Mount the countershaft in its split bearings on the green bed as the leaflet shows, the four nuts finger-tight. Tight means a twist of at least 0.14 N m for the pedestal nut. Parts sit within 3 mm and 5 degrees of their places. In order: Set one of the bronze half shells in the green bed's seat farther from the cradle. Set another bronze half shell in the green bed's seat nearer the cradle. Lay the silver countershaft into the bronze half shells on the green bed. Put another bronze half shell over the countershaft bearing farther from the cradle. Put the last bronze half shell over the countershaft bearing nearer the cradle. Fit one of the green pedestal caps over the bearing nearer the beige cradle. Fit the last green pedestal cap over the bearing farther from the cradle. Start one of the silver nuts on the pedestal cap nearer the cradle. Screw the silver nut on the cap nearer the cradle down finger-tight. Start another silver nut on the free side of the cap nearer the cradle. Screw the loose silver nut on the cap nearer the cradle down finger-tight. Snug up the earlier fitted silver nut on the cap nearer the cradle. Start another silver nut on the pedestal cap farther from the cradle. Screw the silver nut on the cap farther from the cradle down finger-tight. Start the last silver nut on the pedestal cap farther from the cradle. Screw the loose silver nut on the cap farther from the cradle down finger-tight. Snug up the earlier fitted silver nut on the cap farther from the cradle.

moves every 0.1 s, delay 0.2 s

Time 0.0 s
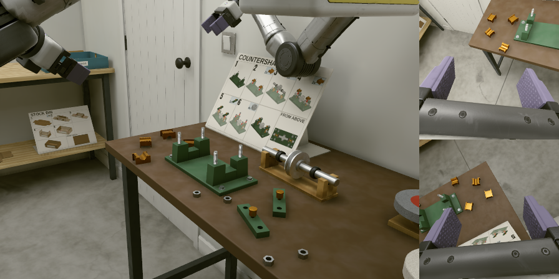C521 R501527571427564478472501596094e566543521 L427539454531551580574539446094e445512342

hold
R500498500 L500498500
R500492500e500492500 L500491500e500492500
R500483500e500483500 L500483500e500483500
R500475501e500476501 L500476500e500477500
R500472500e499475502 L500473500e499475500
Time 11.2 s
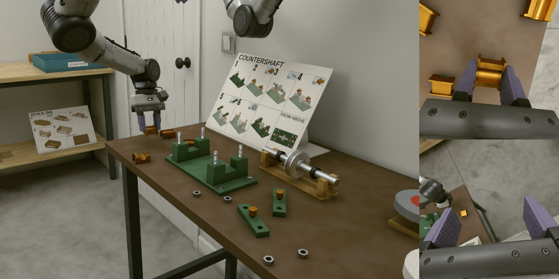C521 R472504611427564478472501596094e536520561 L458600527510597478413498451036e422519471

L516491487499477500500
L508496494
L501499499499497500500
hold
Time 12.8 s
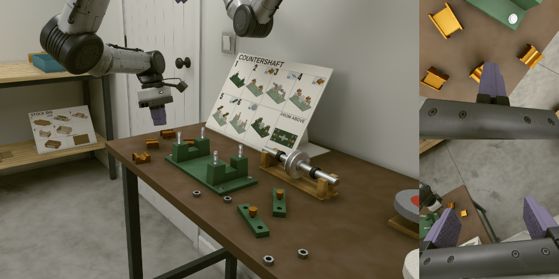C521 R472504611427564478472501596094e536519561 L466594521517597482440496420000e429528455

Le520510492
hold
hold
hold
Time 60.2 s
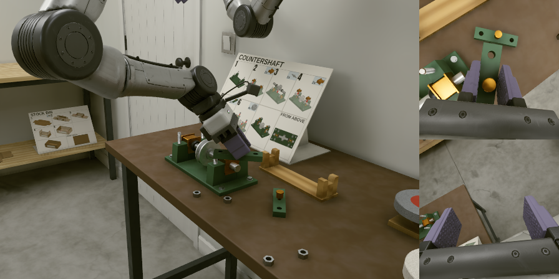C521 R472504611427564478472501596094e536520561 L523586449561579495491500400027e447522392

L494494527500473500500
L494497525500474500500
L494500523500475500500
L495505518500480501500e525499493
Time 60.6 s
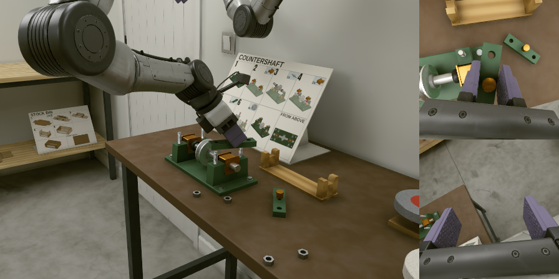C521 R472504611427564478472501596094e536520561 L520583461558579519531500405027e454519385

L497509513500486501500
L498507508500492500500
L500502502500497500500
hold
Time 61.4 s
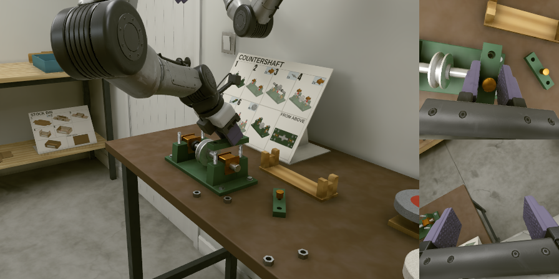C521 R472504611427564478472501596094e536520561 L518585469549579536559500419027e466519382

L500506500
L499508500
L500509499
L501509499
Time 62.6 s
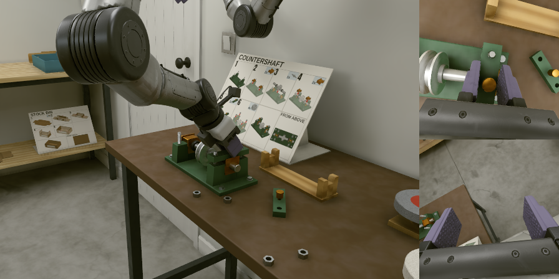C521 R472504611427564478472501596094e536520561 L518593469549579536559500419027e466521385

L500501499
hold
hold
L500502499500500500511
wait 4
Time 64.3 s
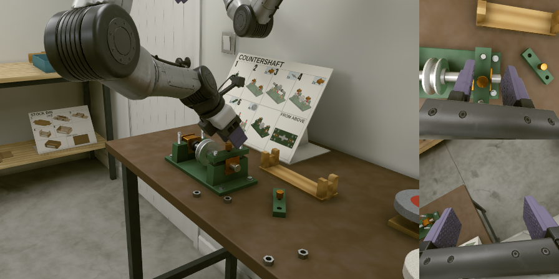C521 R472504611427564478472501596094e536520561 L520585467554579529547500412042e463521384

L514500486500531499500
L513504485500531499500
L513507486500531499500
L513508486499531500500
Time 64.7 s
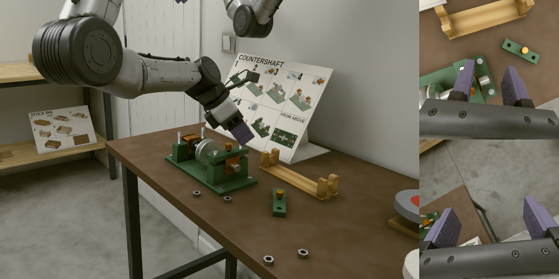C521 R472504611427564478472501596094e536520561 L526582461561579504506501400042e454525393

L512509486499531500500
L511510486500531500500
L511511486500531499500e503513533
L511511487499530499500
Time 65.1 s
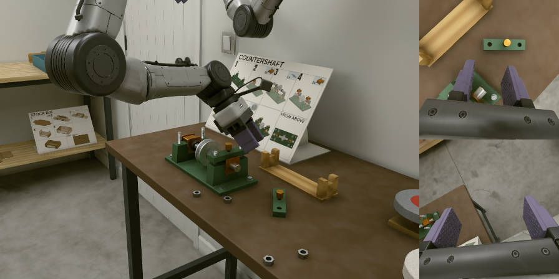C521 R472504612427564478472501596094e536520561 L531586455557579477463500407042e452531405

L511512487499530500500
L511512487500530500500
L510512487500531500500
L509513488499531500500
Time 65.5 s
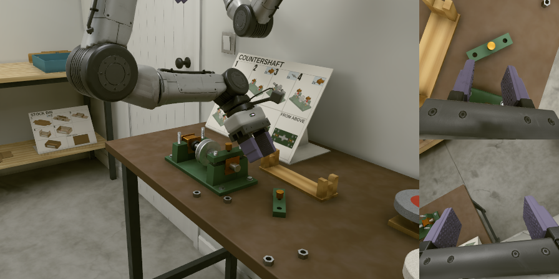C521 R472504612427564478472501596094e536520561 L536591450542578455427500432042e455536418

L509513488499530500500
L510512488500530500500
L509511489500530500500
L509510490499529500500e524504528
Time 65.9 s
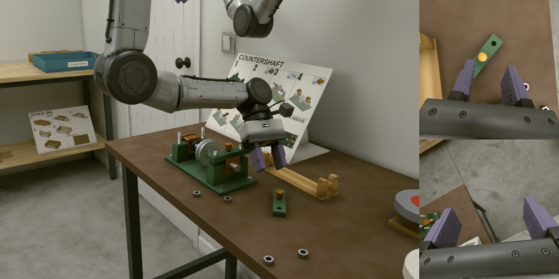C521 R472504612427564478472501596094e536520561 L540596445519578440405500470042e462540430

L508509491499526500500
L506507493500521500500
L504503496500512500500
L501501499500505500500
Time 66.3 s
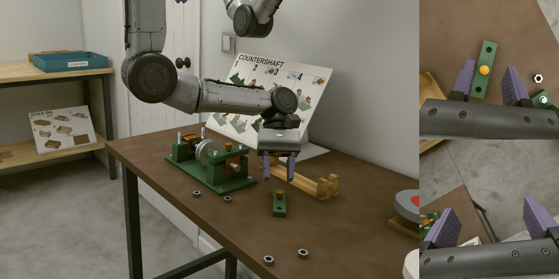C521 R472504612427564478472501596094e536520561 L543600441494578437400500509042e472541440

hold
hold
L501512496
L500523492
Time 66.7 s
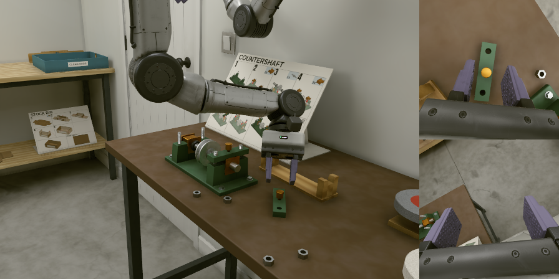C521 R472504611427564478472501596094e536520561 L544601440489578438401500517042e475541443

L500526491
L499521494
L500513498
L500505499
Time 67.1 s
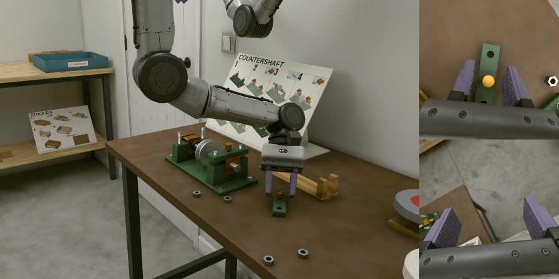C521 R472504611427564478472501596094e536520561 L544609437489578438401500517042e477541442

hold
L500499500500500500460
L499500500500500500460
L500500500500500500460
hold
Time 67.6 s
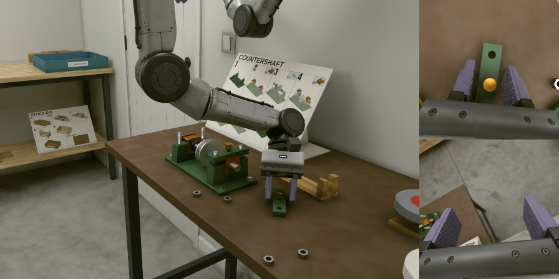C521 R472504611427564478472501596094e536520561 L544611437490578438401500517042e478541442

L500500500500500500460
hold
hold
hold
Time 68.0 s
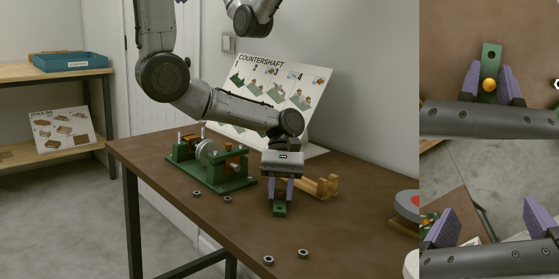C521 R472504611427564478472501596094e536520561 L544611437490578438401500517027e478541442

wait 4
L499487501500499500500
L498473503500497500500
L495460507500492500500e477500494
L491454512500486500500e471499492
L485454520500479500500
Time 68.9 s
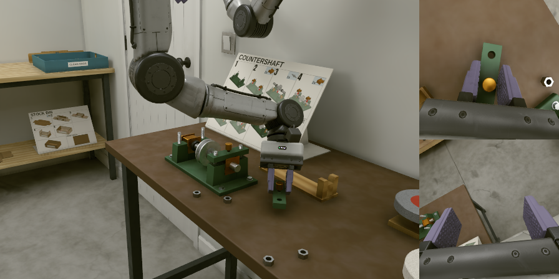C521 R472504611427564478472501596094e536520561 L543604438492578438401500513027e476542441

L482459525499473500500
L480468527499470500500
L480475527500470500500
L480481528500471500500
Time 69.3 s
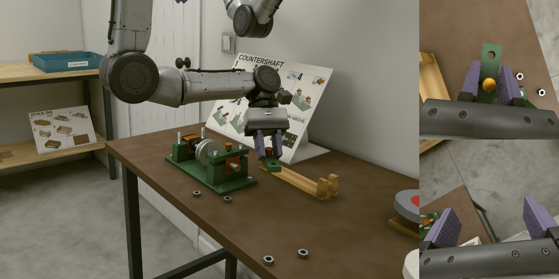C521 R472504612427564478472501596094e536520561 L537586446512578438402500481027e463540435

L480484529500471500500
L480488529500470500500
L480490529500470500500e482492483
L479492529500470500500e484492484
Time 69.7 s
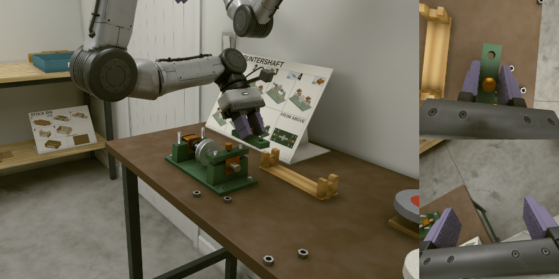C521 R472504612427564478472501596094e536520561 L528579458537578449418500442027e453538427

L479493530500470501500e487492483
L479495529500470501500
L479497530500470500500
L478499530500471500500
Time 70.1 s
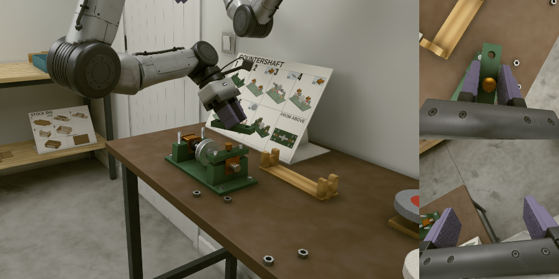C521 R472504611427564478472501596094e536520561 L520576470554578469451500413027e446534420

L477500531500470500500
L477502531501470500500
L476503531501470500500
L477505530500470501500
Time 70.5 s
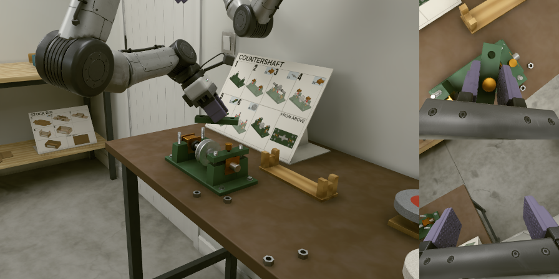C521 R472504612427564478472501596094e536520561 L510575483562578494492500400027e445532413

L477507530500470501500
L477510530500471500500
L477513528500473500500
L482517522500479500500
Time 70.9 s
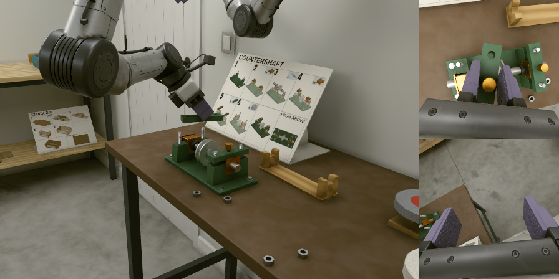C521 R472504611427564478472501596094e536520561 L500578495559578521534500406027e449531408

L488518514500486501500
L495513507500492501500
L498505503
L500500500500500500500
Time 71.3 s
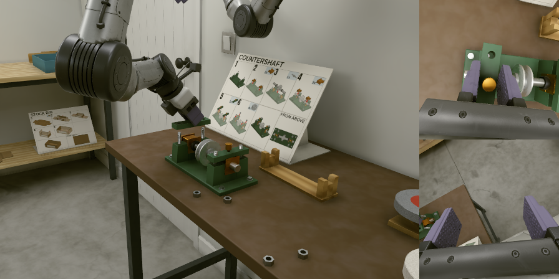C521 R472504611427564478472501596094e536520561 L493585503551578536558500418027e455533407

hold
hold
L501501500
L501503500
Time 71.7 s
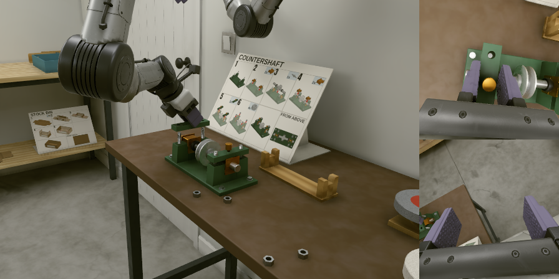C521 R472504611427564478472501596094e536520561 L493585503550578536559500419027e456533407

L501505500e498501503
L500506500e498500503
L499508501e499501503
L499509501e501501503
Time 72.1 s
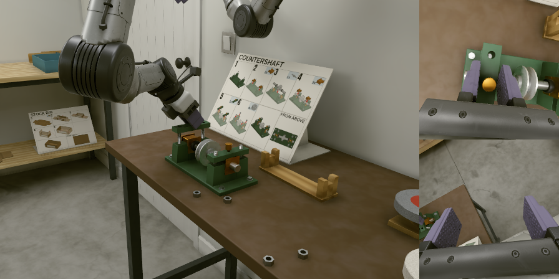C521 R472504611427564478472501596094e536520561 L494587503550578536559500419027e456533408

L499509501e501501503
L499509500e500501503
L499506500
L499503500
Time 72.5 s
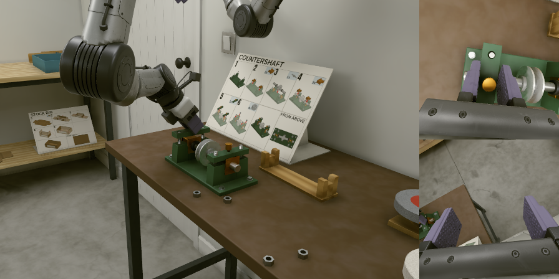C521 R472504611427564478472501596094e536520561 L493591504550578536559500419027e456533409

L500501499
L501500498
L501500498
hold
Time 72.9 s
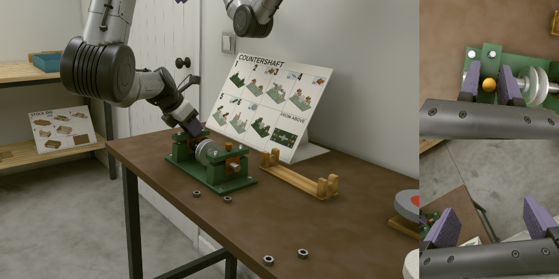C521 R472504611427564478472501596094e536520561 L493593503550578536559500419027e456534409

L500500500
L500500501
hold
hold
hold
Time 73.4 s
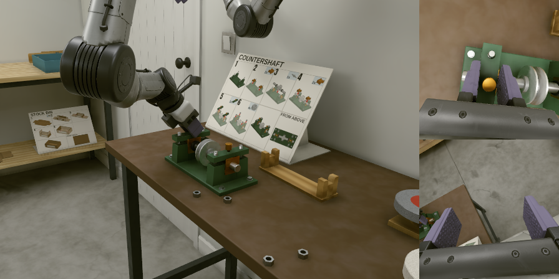C521 R472504611427564478472501596094e536520561 L493593503550578536559500419027e456534409

L499500500499500500511
hold
hold
hold
hold
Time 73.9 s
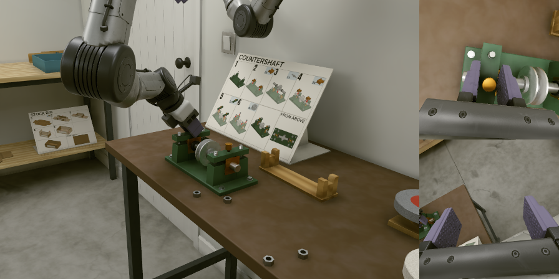C521 R472504611427564478472501596094e536520561 L493593503551579536559499419027e456534410

hold
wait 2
Le492499502
L501500500e477496507
L500500501e465494511
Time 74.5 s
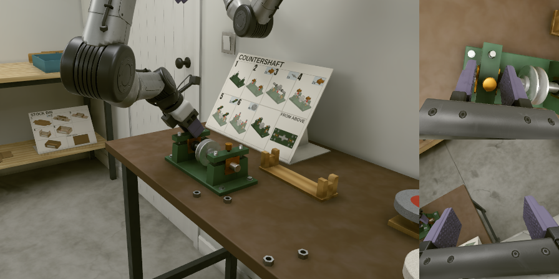C521 R472504611427564478472501596094e536520561 L493593503550579536559499419038e456534410

Le462492514
Le464492516
Le466491517
Le468491518
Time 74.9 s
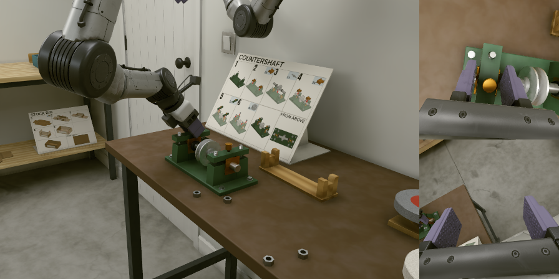C521 R472504612427564478472501596094e536520561 L493593504550579536559499419038e445532414

L500500500501500500500e471490520
Le473490520
L499500500500500500500e477491519
Le486494512
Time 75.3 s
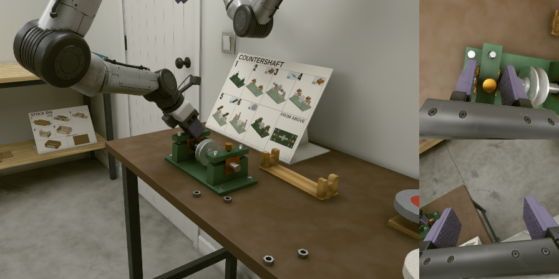C521 R472504611427564478472501596094e536520561 L493593504550579536559500419038e431528421

L500499500
hold
hold
hold
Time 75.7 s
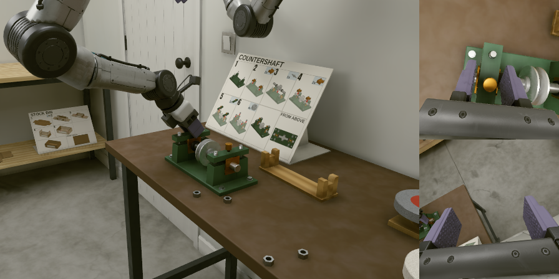C521 R472504612427564478472501596094e536520561 L493593504550579536559500419038e425525426

L498491497500501501493e499499494
L495482493499503501500e497495488
L487478481498509503500e485486487
L480480469497514505500e473477489
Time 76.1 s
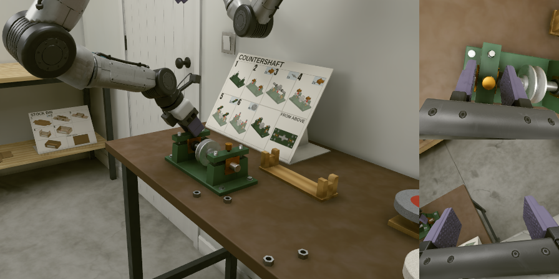C521 R472504612427564478472501596094e536520561 L493591503550579536558500419038e425525425

L474485459497519507500
L474489453496523508500
L478493449497527510500
L482496447497529512500
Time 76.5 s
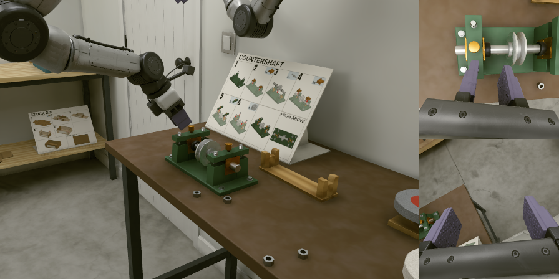C521 R472504611427564478472501596094e536520561 L484583489550584521539500408031e416517420

L490501446498532513500
L498504448500534514500e495493495
L511508452502536515500e505505499
L521511457504535514500e515516501
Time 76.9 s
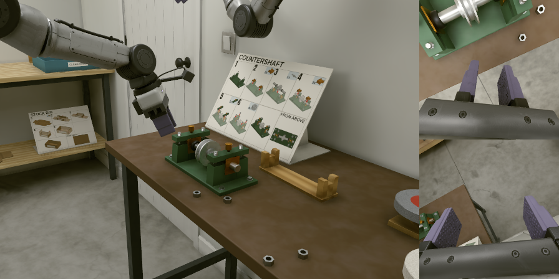C521 R472504611427564478472501596094e536520561 L478582467538592499497500400031e408507415

L533515464505533513500e524526503
L538518471505530511500e531532506
L543520478506527509500e536534509
L543523483506524508500e539532511
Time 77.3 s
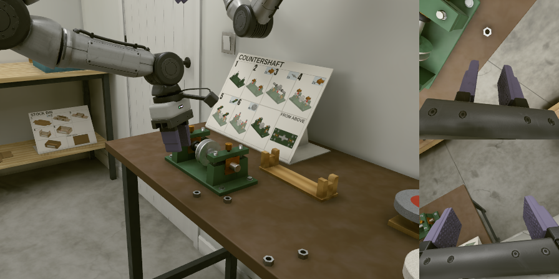C521 R472504611427564478472501596094e536520561 L488587450516598491450501413031e413512415

L543526487506521507500e541530512
L541528490506518505500e540527512
L534528493504514503500e534521511
L524526496503510502500e527515509
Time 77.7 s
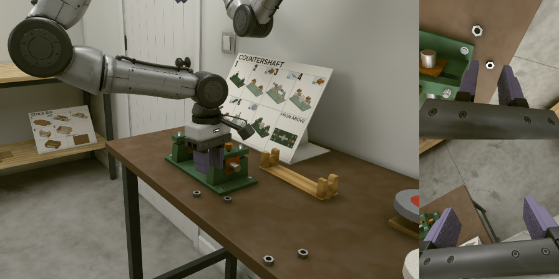C521 R472504612427564478472501596094e536519561 L506597444503600497424500435031e429526419

L512516499
L504506499
L499500500500500500500
hold
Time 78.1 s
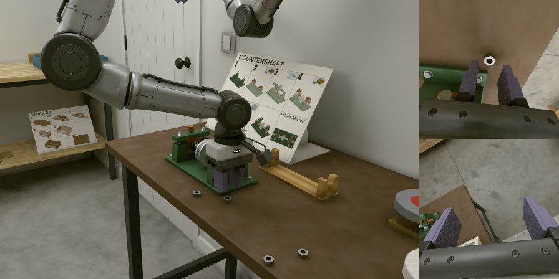C521 R472504612427564478472501596094e536520561 L515606442500600500417500444031e440533423

L500502500
L500511499500501500500
L501520500500503500500
L501522501
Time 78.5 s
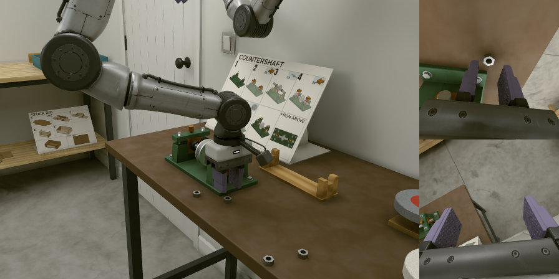C521 R472504611427564478472501596094e536520561 L514607442500600500417500444031e440533423

L500519501
L499511499
Le500501504
L501500500
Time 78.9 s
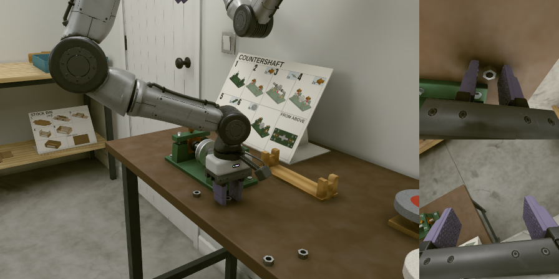C521 R472504611427564478472501596094e536520561 L515615443500600500415500447031e443534424

L500500501500500500469
hold
hold
hold
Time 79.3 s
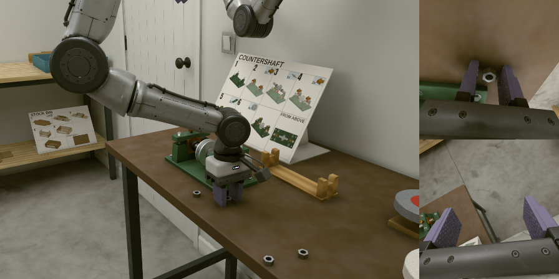C521 R472504611427564478472501596094e536520561 L515615442500600500416500447031e443534425

hold
hold
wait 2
L500489501500498500500
L499477503500494500500
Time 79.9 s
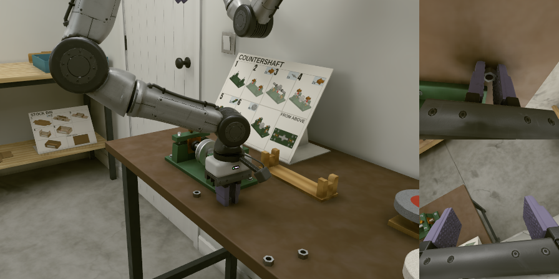C521 R472504611427564478472501596094e536520561 L515615442500600500416500447016e443534425

L497465507500486500500
L495460511500477500500e491493486
L495459514500470500500e494493484
L494461516500465500500e499494482
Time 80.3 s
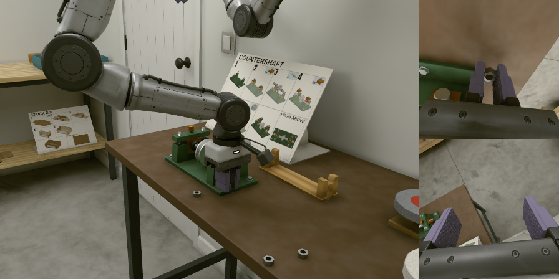C521 R472504611427564478472501596094e536520561 L514605445500600500424500435016e441533422

L494466517500463500500e503496482
L493472518500463500500e506497483
L493479518500463501500e509498485
L493484518500463501500e511499487
